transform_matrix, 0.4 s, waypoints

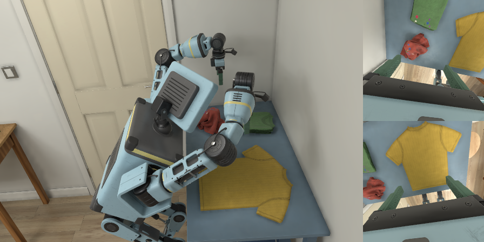R 495 8 350, 0 0 -100, 0 -100 0, 110. L 430 435 359, 0 0 -100, 0 -100 0, 110. Base. Camera 310 -1089 1157, -7 82 -57, 99 0 -11
right matrix: 1.000 0.000 0.000 0.495 0.000 -1.000 0.000 0.008 0.000 0.000 -1.000 0.350; gripper: 0.110
left matrix: 1.000 0.000 -0.001 0.430 0.000 -1.000 0.000 0.435 -0.001 0.000 -1.000 0.359; gripper: 0.110
base: 0.000 0.000 0.000

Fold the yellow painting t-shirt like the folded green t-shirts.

right matrix: 1.000 0.000 0.001 0.494 0.000 -1.000 0.000 0.008 0.001 0.000 -1.000 0.350
left matrix: 1.000 0.000 0.000 0.430 0.000 -1.000 0.000 0.436 0.000 0.000 -1.000 0.359
base: 0.002 -0.030 -0.004
